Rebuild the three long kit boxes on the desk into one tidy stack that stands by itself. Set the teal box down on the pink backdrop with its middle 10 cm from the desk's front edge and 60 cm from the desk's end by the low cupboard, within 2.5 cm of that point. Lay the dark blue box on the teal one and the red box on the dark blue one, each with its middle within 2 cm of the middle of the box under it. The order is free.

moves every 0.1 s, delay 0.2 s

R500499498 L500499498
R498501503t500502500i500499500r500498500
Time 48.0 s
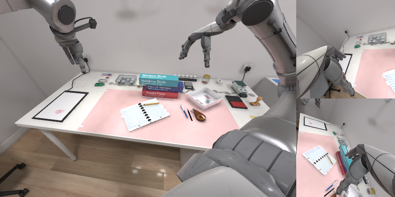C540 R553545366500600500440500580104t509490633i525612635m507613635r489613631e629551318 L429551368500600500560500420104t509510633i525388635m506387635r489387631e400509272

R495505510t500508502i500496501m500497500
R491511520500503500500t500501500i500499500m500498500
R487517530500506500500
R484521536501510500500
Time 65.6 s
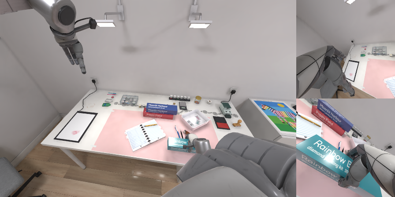C540 R578700347500600500515500599069t512508634i525592635m507593635r490594631e631603273 L429551368500600500560500420104t509510633i525388635m506387635r489387631e400509273

R500510498t499525497e494508500
R500507498t499525497e495507501
R500504499t499525497
Rt499525497
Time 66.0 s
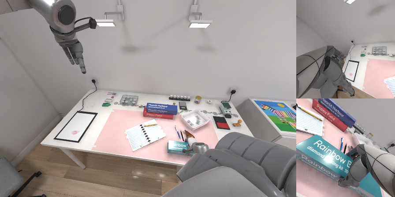C540 R578708346500600500515500599069t512508634i525592635m507593635r490594631e628608271 L429551368500600500560500420104t509510633i525388635m506387635r489387631e400509272

R500499499t499525497m499493499
Rt499525497
R500500499t499520499i499490500m500494500
Rt500508500i500496500m500498500r500499500
Rt500499500i500501500m501500500r500501500
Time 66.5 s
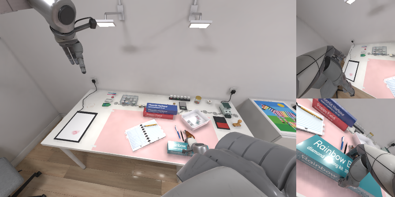C540 R578708346500600500515500599069t512508634i525592635m507593635r490594631e628608272 L429551368500600500560500420104t509510633i525388635m506387635r489387631e400509272

Rm500501500
Ri500501500m500501500r500501500
Rt500501500i500501500m500501500r500501500
Rt500498500i500502500m500503500r500503500
Rt499495500i500506500m500506500r500506500
Rt499493500i500507500m499507500r500507500
Rt499496500m499504500r499504500
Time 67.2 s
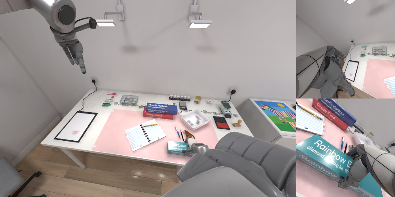C540 R578708346500600500515500599078t511503634i525597635m507598636r489598631e628608272 L429551368500600500560500420104t509510633i525388635m506387635r489387631e400509272

Rt500499500
Rt500502500
R500497499t500500501i500501500m500501500r500502500
R500491499t499496500i500505500m500505500r500505500
R500482499t499495500i500505500m500506500r500506500
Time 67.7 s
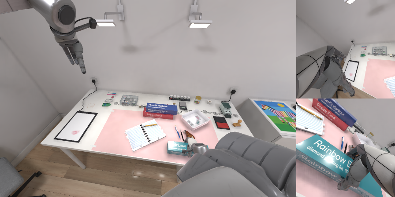C540 R578708346500600500515500599086t510500634i525602635m506602636r489603631e628608271 L429551368500600500560500420104t509510633i525388635m506387635r489387631e400509272

R499469500
R498459503e514473513
R492458514e510475525
R486464528e503483534
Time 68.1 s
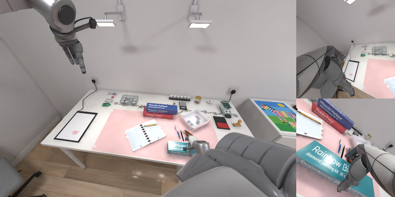C540 R578696347500600500515500599097t509494634i525607635m507608636r489608632e633600274 L429551368500600500560500420104t509510633i525388635m506387635r489387631e400509272

R482472538e495493540
R480480543e490499541
R479486545e485504541
R479489546e481507540
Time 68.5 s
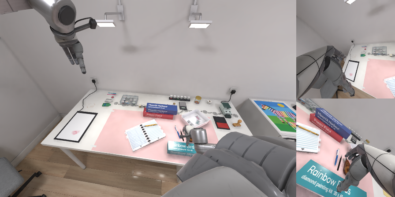C540 R571684363500600500515500599097t509494634i525607635m506608636r489608632e632596289 L429551368500600500560500420104t509510633i525388635m506387635r489387631e400509272

R479490546e479508538
R479491546e477509537
R479491546e475509536
R479491546e474508534
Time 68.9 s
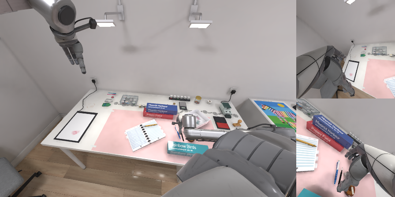C540 R562681383500600500515500599097t509494634i525607635m506608636r489608632e624599305 L429551368500600500560500420104t509510633i525388635m506387635r489387631e400509272

R479491546e471508533
R479491546501501500500e469509532
R479493546e466509532
R479494546
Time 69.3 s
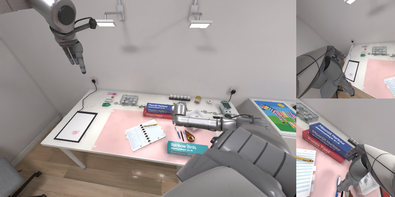C540 R554678401500600499515501599097t509494634i525607635m506608636r489608632e615601316 L430551368500600500560500420104t509510633i525388635m506387635r489387631e400509272

R479496546
R478498546
R479499544
R481500540
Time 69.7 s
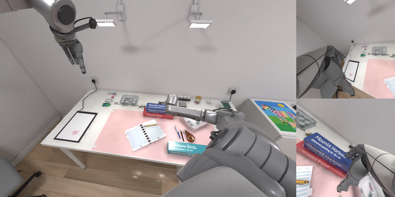C540 R544677425500600499516501599097t509495634i525607635m506608636r489608632e596605332 L430551368500600500560500420104t509510633i525388635m506387635r489387631e400509272

R485501531
R490500521
R495499510
hold
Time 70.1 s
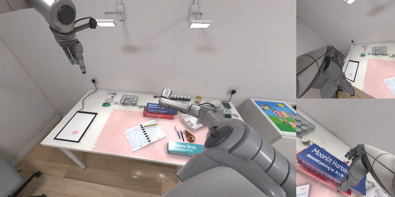C540 R538677440500600499516501599097t509495634i525607635m506608636r489608632e581606340 L430551368500600500560500420104t509510633i525388635m506387635r489387631e400509271

hold
hold
R499508498
R498518497500499500500t500502500i499498500m500499500r500499500e488506501
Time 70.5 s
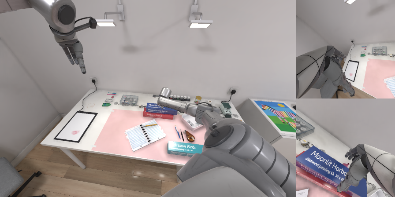C540 R538677441500600500516500599097t509495634i525607635m506608636r489608632e580606341 L430551368500600500560500420104t509510633i525388635m506387635r489387631e400509271

R498526496t501505500i499495500m500496500r500496500e484509500
R499528497i500496500r500496500e480512499
R499525497t500503501m500499500r500496500
R500516498t500514501i500492501m500496500r500498500
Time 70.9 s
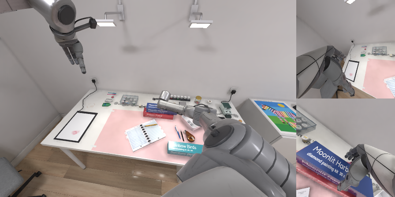C540 R537688440500600499515501599088t510499634i525603635m506605636r489605631e575610340 L430551368500600500560500420104t509510633i525388635m506387635r489387631e400509271

R501507498t500500499i500501500m500498500
R501501498t500496499i500502500
Rt499493499
Rt500501500i500499500m500499500r500499500
